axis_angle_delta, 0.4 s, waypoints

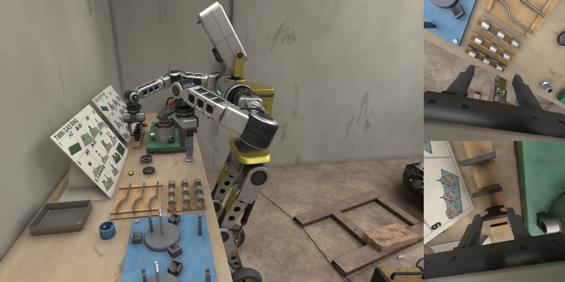R 542 -213 68, 0 0 -100, -100 1 0, 47. L 290 310 205, 0 0 -100, 28 -96 0, 71. Base. Camera 321 1098 571, -14 -91 -40, -99 15 1

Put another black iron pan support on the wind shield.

right position: -1.5 -0.2 7.1; rotation: 0.00 -0.01 -1.00 13.4; gripper: 3.7
left position: 0.0 0.0 0.0
base: 0.0 0.0 0.0
